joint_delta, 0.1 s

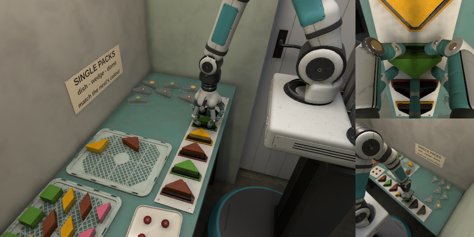R joints 7 24 141 0 15 46, 381 -40 37, 0 0 -100, 60 -80 0, 58, tips 0 -37 147, 36 -12 146, 22 30 146, -22 30 147, -36 -12 147. Torso joints 717. Base. Camera 234 736 662, 26 -74 -62, -94 -33 0

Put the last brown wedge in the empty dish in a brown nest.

R501494501500505499499t500500500i499500500m500500500r500500500l499500500 B500500500
